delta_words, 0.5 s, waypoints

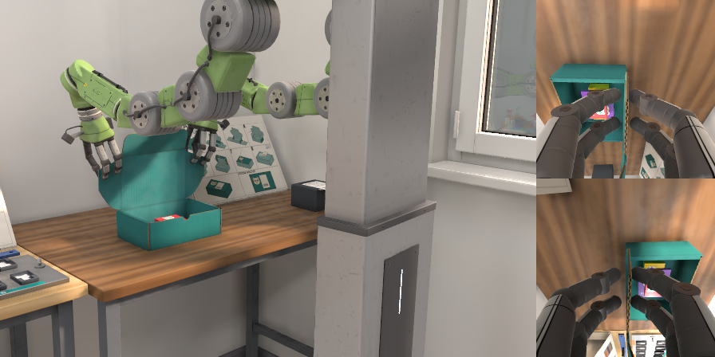R -209 334 1822, -21 96 -16, 68 2 -74, 9, tips 18 -12 147, 18 13 147, -18 13 147, -18 -13 147. L -418 333 1624, 18 96 20, -69 -2 72, 7, tips 18 10 147, 18 -13 147, -18 -14 147, -18 13 147. Base. Camera 1324, 0 21 98, 100 -2 0

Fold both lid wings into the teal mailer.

R right 7 down 2 near 10 cw 16 tipleft 1 close 6t500503500i500499500m500494500r500509500 L right 8 down 2 near 7 ccw 16 close 7t500494499i500506500m500506499r500494499 B500500500
